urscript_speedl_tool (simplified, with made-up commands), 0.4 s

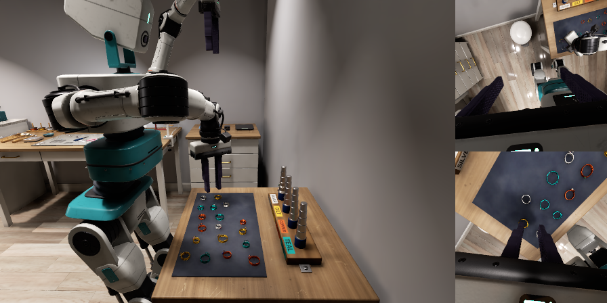R -58 370 728, 1 100 0, -88 0 -48, 31. L -55 -94 963, 0 100 0, -12 0 -99, 128. Base. Camera 420, -1 31 95, 100 2 0

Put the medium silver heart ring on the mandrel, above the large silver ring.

right: speedl(in_tool([-0.048, 0.064, 0.023, 0.00, 0.00, 0.44]), a=5)
right: rq_move(192)
left: speedl(in_tool([0.000, 0.000, 0.000, 0.00, 0.00, 0.00]), a=5)
left: rq_move(0)
set_base([0.000, 0.000, 0.000])
